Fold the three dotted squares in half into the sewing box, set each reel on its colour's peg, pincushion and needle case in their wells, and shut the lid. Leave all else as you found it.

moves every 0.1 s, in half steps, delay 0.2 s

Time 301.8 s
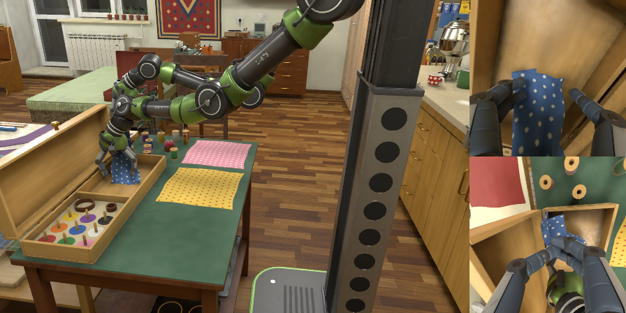C524 R399603550475597497596524486000t500510639i512512644m488516645e513574554 L401638521503600501401503483071t500545646i512456646m488457647e490558482

L501520508
L503516506
L504508501
Lt500501500
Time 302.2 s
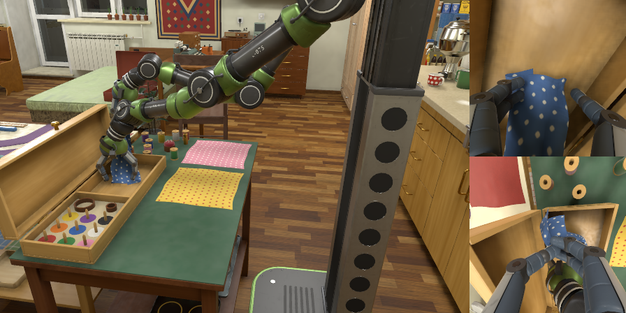C524 R399603550475597497596524486000t500510639i512512644m488516645e513574554 L401643523504600501401504484072t500545646i512456646m488456647e484550486

L508504499t500502500
hold
hold
hold
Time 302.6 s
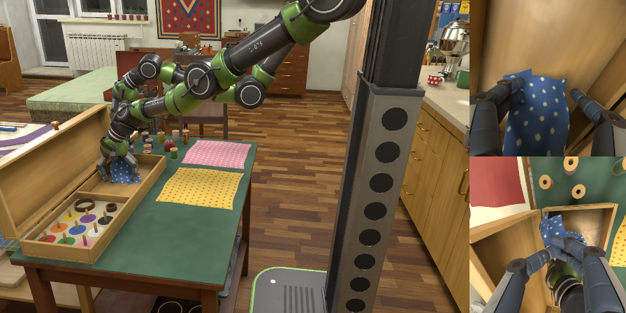C524 R399603550475597497596524486000t500510639i512512644m488516645e513574554 L401643523503600501401503483072t500545645i512456646m488456647e483548487

Lt500503500
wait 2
Lt500499501i500502500m500502500
Lt500495500i500505500m500505500
hold
Lt500495500i500505500m500505500
Lt500495500i500505500m500505500
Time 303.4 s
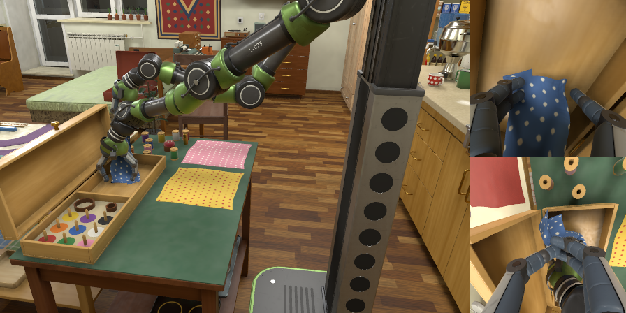C524 R399603550475597497596524486000t500510639i512512644m488516645e513574554 L400643523502600501402502483070t500544645i512457646m488457647e483548487

Lt500495500i500505500m500505500
Li500505500m500505500
Lt500495500i500505500m500505500
Li500505500m500505500
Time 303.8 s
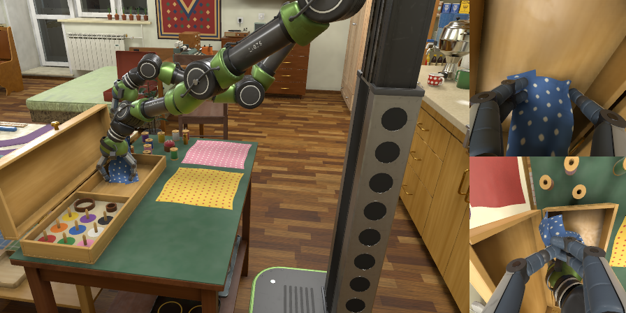C524 R399603550475597497596524486000t500510639i512512644m488516645e513574554 L400643524502600501401503483060t500540645i512463646m488462647e483548487

Lt500495501i500505500m500505500
R502498500 Li500505500m500505500
Lt500500501i500505500m500505500
Li500505500m500505500
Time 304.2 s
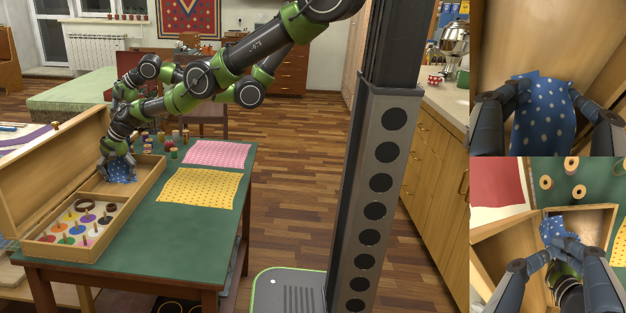C524 R399603550475597497596524486000t500510639i512512644m488516645e513574554 L400643524503600501401503483054t500539645i512467646m488467647e483548487

Lt500501500i500505500m500505500
Li500505500m500505500
Li500505500m500505500
Li500505500m500505500
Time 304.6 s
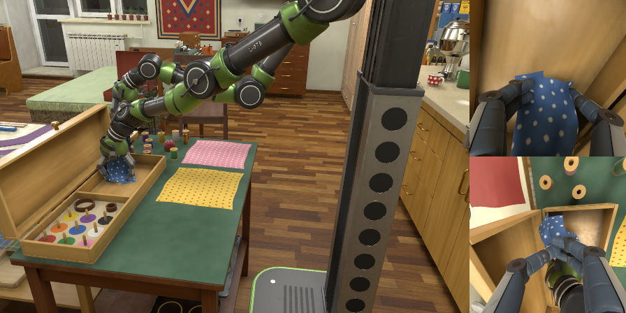C524 R399603550475597497596524486000t500510639i512512644m488516645e513574554 L400643524502600501401503483048t500539646i512474646m488473647e483548487

Li500504500m500505500
Li500504500m500505500
Li500504500m500505500
Li500504500m500505500
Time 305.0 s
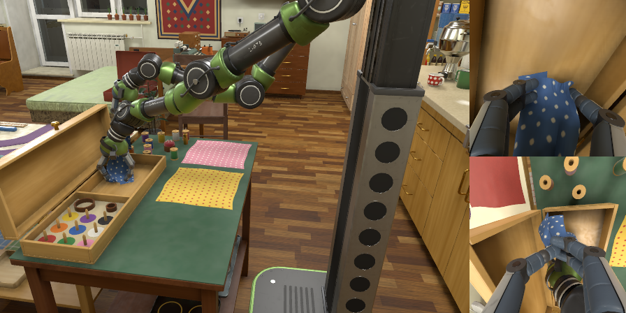C524 R399603550475597497596524486000t500510639i512512644m488516645e513574554 L400643524503600501401503483044t500539645i512479646m488478647e483548487

Li500504500m500505500
Li500504500m500505500
Li500504500m500505500
Li500504500m500505500
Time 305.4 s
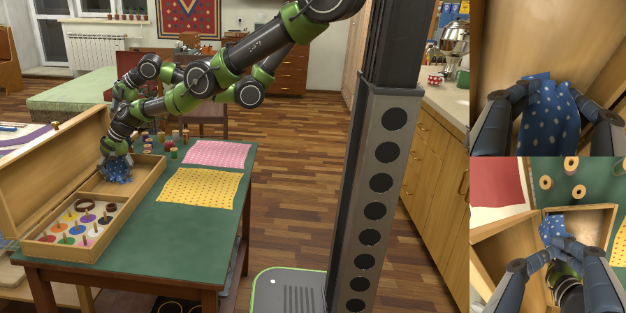C524 R399603550475597497596524486000t500510639i512512644m488516645e513574554 L400643524503600501401503483039t500539645i512483646m488483647e483548487

Li500504500m500505500
Li500504500m500505500
Li500504500m500505500
Li500504500m500505500
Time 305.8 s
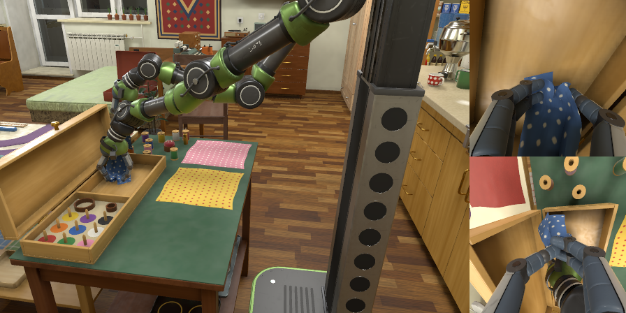C524 R399603550475597497596524486000t500510639i512512644m488516645e513574554 L400643524503600501401503483035t500539645i512487646m488488647e483548487

Li500504500m500505500
Li500504500m500505500
Li500504500m500505500
Li500504500m500505500
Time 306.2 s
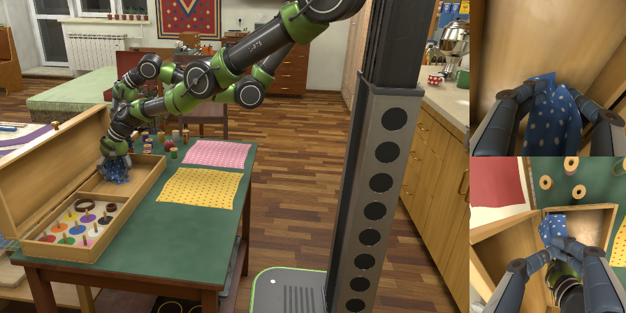C524 R399603550475597497596524486000t500510639i512512644m488516645e513574554 L400643524503600501401503483029t500539645i512492646m488493647e483548487

Li500504500m500504500
Li500504500m500503500
Lt500498500i500501500
Lt500484497i500509495m500510495
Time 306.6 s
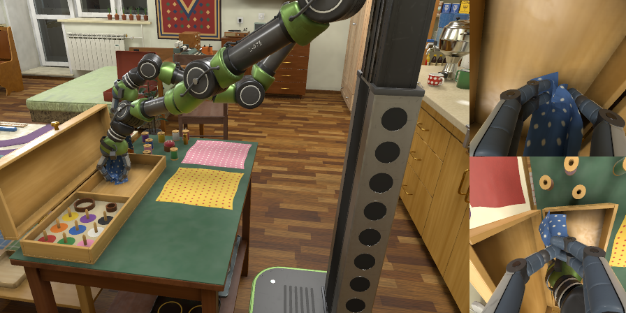C524 R399603550475597497596524486000t500510639i512512644m488516645e513574554 L400643524503600501401503483024t500539645i512497646m488499647e483548487

Lt500471492i500517490m500518489
Lt500465488i500521487m500522486
Lt500474490i500518490m500516490
Li500514493
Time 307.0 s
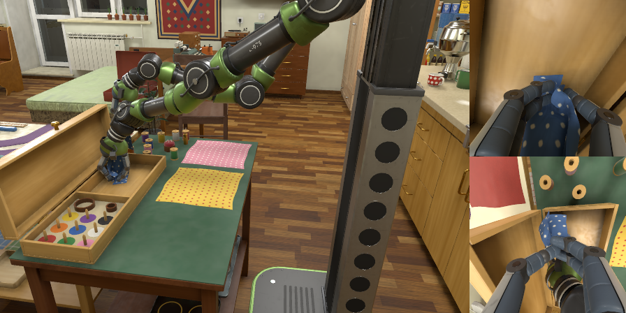C524 R399603550475597497596524486000t500510639i512512644m488516645e513574554 L401644523503600501401503483000t500523642i512508641m488509641e483548487

hold
Lt500479492
hold
Lt500478491
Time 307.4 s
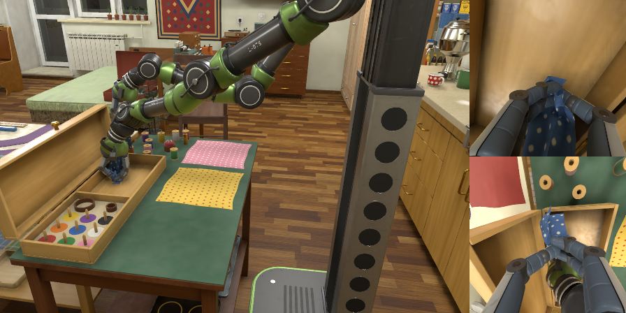C524 R399603550475597497596524486000t500510639i512512644m488516645e513574554 L401644523504600501401504484000t500522642i512510641m488509641e483548487

hold
L505492495
R506498497 L505482493500502502500
R508498497 L509468489500504502500
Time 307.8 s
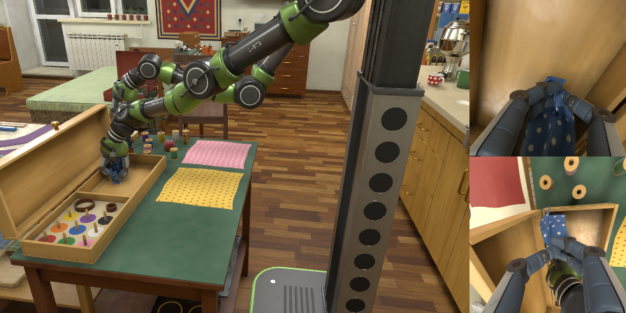C524 R399603550475597497596524486000t500510639i512512644m488516645e513574554 L401644523504600501401504484000t500521642i512510641m488509641e483548487

R510498497 L510456487500508504500
R511498495 L512450484500508504500
R511498495 L512448482501510506500
R513498494 L512450480500510504500
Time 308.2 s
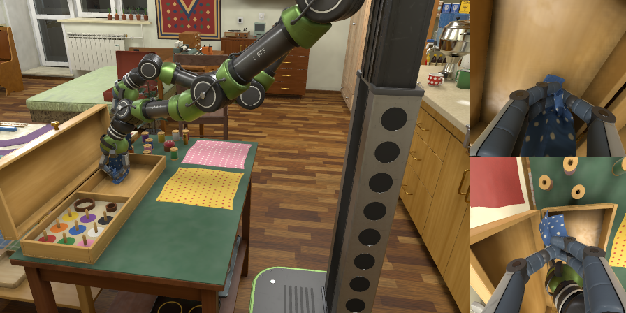C524 R400603550475597497596524486000t500510639i512512644m488516645e514575554 L402639522502600501401502486000t500521642i512510641m488509642e491560482

R515500494 L513452476500510504500
R521502493500500496500 L517452472500510504500
R527504493501500494500 L524452467500512504500
R531506490501500492500 L527452460500514502500
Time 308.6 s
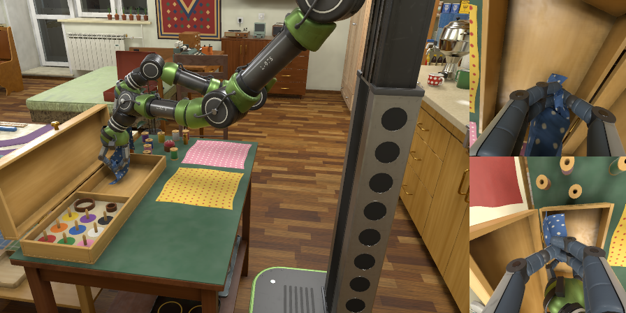C524 R402603549475597496596524486000t500510639i512512644m488516645e516576554 L403631519499600501400500492000t500521642i512510641m488509642e498567477

R535510490503500490500 L533452456500514502500
R537510487502502488500 L534452451498514502500
R539512487502502488500 L536452449498514502500
R539512487502502486500 L536454449498514502500
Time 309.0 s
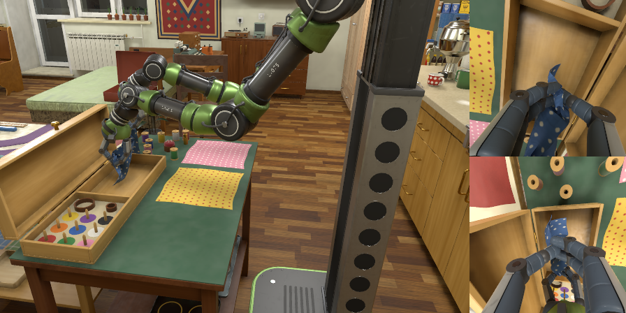C524 R406604548479598497597520486000t500510639i512512644m488516645e518577553 L407624513498600502400498499000t500521642i512510641m488509642e503572472

R539514487504500485500 L536456451498514502500
R535510490504500487500 L535460455498512502500
R533510490502500488500 L531464458498512502500
R529508490503500490500 L528470464498510502500
